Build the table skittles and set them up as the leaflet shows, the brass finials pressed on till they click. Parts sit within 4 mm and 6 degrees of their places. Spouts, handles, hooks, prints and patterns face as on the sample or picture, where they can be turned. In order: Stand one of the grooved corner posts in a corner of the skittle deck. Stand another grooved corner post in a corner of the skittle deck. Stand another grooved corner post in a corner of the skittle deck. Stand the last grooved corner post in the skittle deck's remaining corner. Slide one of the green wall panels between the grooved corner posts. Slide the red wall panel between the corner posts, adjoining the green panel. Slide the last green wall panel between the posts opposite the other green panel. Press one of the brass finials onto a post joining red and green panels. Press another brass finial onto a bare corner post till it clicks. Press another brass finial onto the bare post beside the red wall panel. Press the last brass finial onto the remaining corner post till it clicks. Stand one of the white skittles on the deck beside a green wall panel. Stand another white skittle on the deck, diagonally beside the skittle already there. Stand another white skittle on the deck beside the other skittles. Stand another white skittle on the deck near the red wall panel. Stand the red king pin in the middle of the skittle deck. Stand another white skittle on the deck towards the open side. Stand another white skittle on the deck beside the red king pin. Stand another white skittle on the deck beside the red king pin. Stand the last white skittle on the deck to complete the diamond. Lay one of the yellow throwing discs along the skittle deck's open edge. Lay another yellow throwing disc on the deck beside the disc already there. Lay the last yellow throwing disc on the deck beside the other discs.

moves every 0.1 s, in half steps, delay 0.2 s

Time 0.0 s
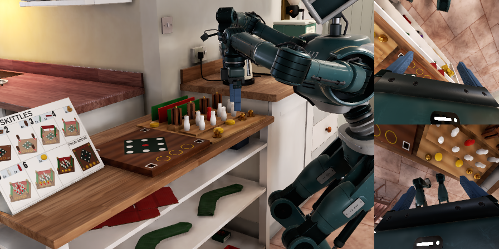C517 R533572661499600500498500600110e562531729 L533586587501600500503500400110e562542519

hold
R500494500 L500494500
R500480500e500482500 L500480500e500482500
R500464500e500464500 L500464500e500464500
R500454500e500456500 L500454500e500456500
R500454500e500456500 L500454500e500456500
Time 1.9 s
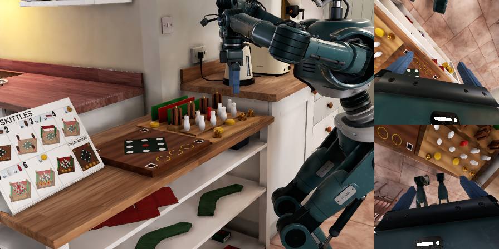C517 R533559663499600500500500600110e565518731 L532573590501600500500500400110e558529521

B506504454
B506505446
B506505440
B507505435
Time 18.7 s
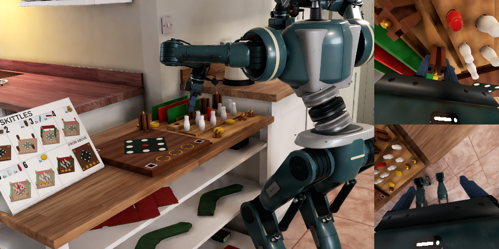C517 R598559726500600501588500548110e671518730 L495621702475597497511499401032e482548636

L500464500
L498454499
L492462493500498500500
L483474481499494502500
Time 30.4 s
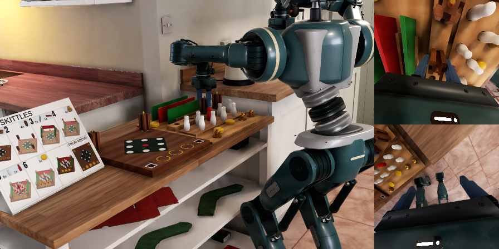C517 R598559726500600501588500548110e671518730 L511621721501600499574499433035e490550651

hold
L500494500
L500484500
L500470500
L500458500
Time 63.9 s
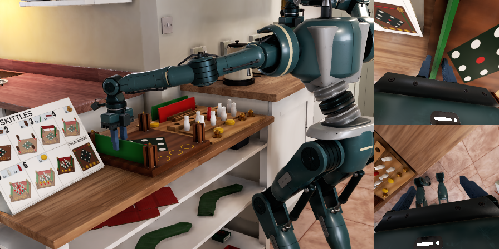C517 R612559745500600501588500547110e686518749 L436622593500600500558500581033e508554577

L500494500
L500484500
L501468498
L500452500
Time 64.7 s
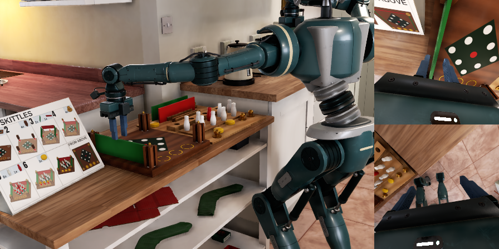C517 R612559745500600501588500547110e686518749 L436611595500600500561500580033e509553575

L529476585500530500500
L533480594500532500500e491502511
L533486597500534500500e484502519
L532490598500536500500
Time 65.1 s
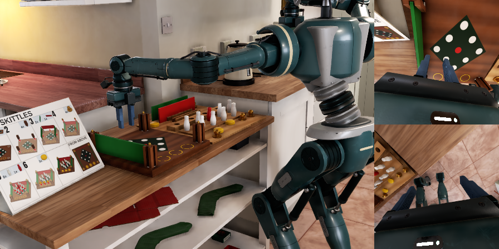C517 R612559745500600501588500547110e686518749 L442606612500600500576500565033e508552576

L534494599500536500500
L534498599501534498500
L534498599501534498500
L534500599500534500500
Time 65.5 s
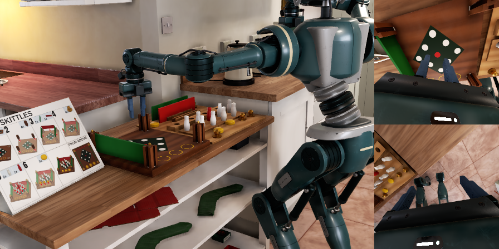C517 R612559745500600501588500548110e686518749 L448604631499600499589501545033e505551580

L536500600500534500500
L534500599500534500500
L534498599500534500500
L533498601501534498500
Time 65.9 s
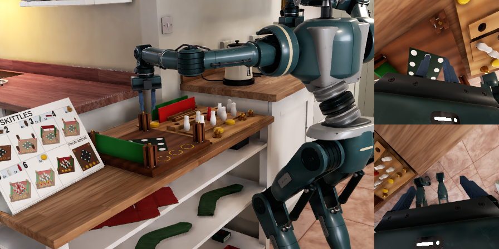C517 R612559745500600501588500548110e686518749 L456604654500600499598500520033e499549590

L533500601501534498500
L534500599500536500500
L534498599502534501500e487486576
L534498599502534501500e491480581
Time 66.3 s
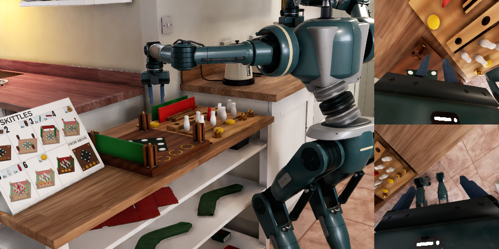C517 R612559745500600501588500548110e686518749 L464604679500600499600500490033e492546610

L534500599500534500500
L534502599500534500500
L534502599500534500500
L534502599501536498500
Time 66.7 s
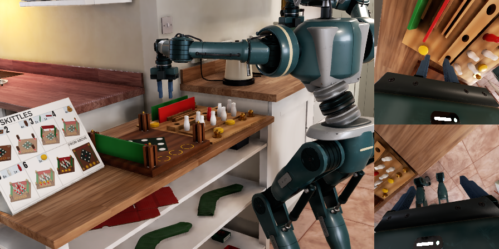C517 R612559745500600501588500547110e686518749 L471604701500600499594500465033e491543629

L533506597503534499500
L532510591502532501500
L526512574500524500500
L517512550500512500500
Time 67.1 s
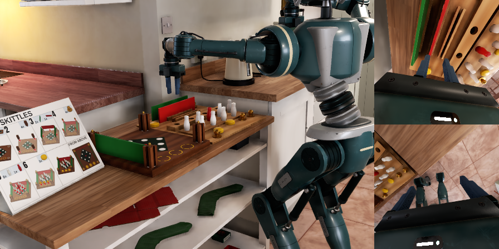C517 R612559745500600501588500547110e685518749 L477606720500600499583499444033e493543645

L508510526
hold
hold
hold
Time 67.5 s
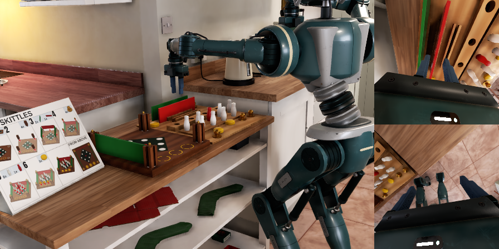C517 R612559745500600501588500548110e685518749 L481608730500600499578499437033e497545657

hold
hold
L500518500
L500540500
L500554500
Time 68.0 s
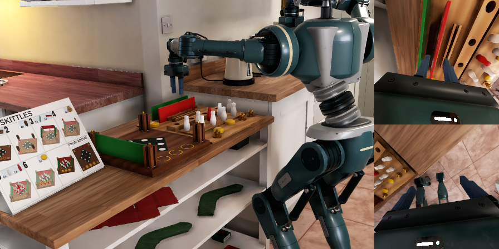C517 R612559745500600501588500548110e686518749 L480608730500600499578500437033e497545657

L497554501
L499550502
L500542500
L500532500
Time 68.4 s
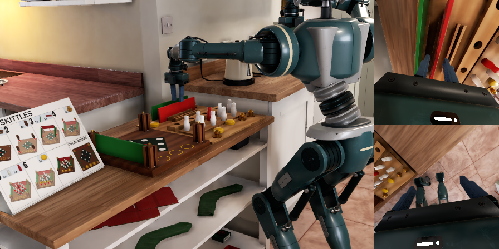C517 R612559745500600501588500547110e686518749 L480619729500600499578499437033e498551659

L500522500
hold
L500502500
hold
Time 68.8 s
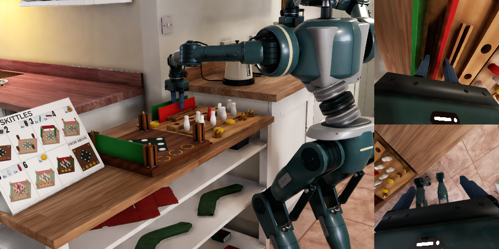C517 R612559745500600501588500547110e686518749 L480626729500600499578499437033e498553659

hold
L500500500500500500467
hold
hold
hold
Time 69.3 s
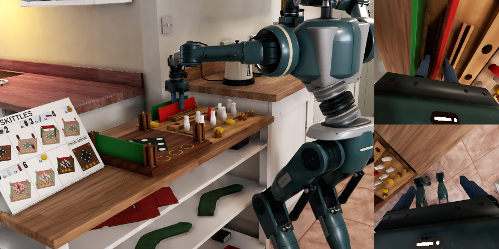C517 R612559745500600501588500547110e686518749 L480626729500600499578499437023e498553659

hold
hold
L500494500
L500484500
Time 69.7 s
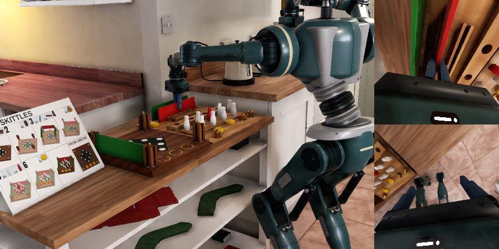C517 R612559745500600501588500547110e686518749 L480626729500600499578499437007e498553659

L500468500
L500454500
L499450497
L496458491
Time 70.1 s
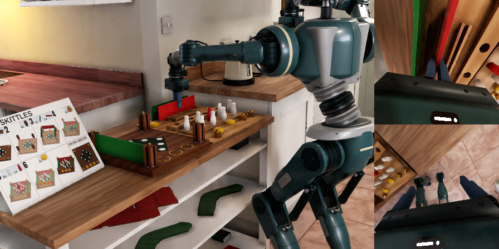C517 R612559745500600501588500548110e686518749 L480621729500600499578499437007e498550658

L487456478
L476440462
L467428446500498500500e482464445
L461430433e481466438
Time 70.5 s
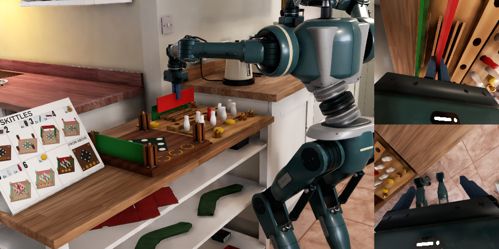C517 R612559745500600501588500548110e686518749 L478611726500600499578500437007e495545653

L455442424e484480430
L449456418500498500500e485486431
L447470413
L447482410
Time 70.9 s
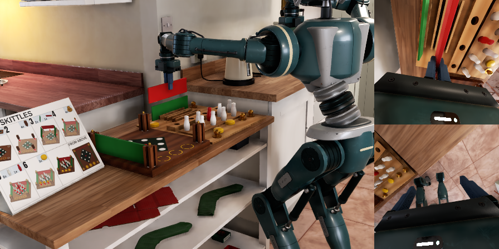C517 R612559745500600501588500548110e686518749 L471598713500600500579500438007e493541641

L445490409
L442496410500498500500
L443498408
L443500408497498501500
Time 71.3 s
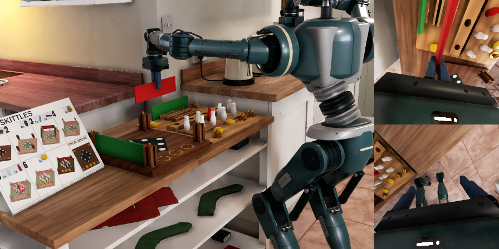C517 R612559745500600501588500547110e686518749 L457593691500600500579500439007e491541622

L443500408
L445500409500498500500
L445500409
L445502409500498500500
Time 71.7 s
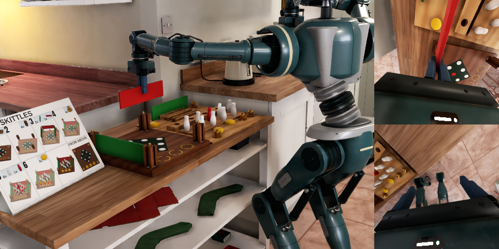C517 R612559745500600501588500547110e686518749 L445593670500600499580499440007e492543611

L446504412
L448508415499498502500
L458512430499498502500
L471516455
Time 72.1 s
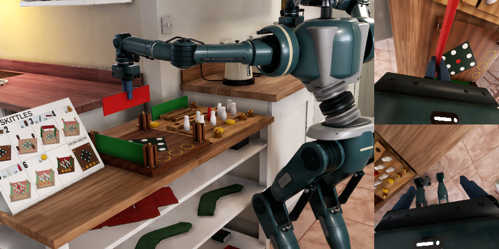C517 R612559745500600501588500547110e686518749 L434594652501600500581499441007e493544606

L486512477
hold
hold
hold
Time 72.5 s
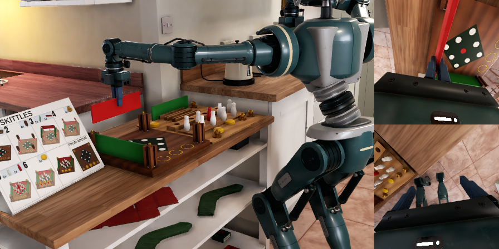C517 R612559745500600501588500547110e686518749 L428597641500600499581500441007e493545605

hold
hold
L500516500
L500534500
L500534500
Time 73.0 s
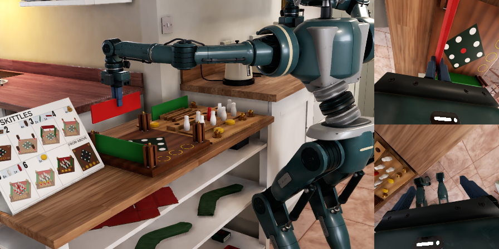C517 R612559745500600501588500548110e686518749 L428597641500600499581500442007e493545605

L500524500
L500518500
L500516500
hold
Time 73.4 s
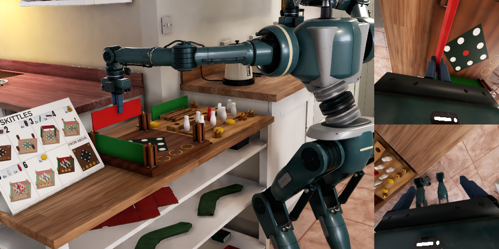C517 R612559745500600501588500548110e686518749 L428604641500600499581500442007e493547604

hold
L500504500
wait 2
L500496500
L500490500
L502490504
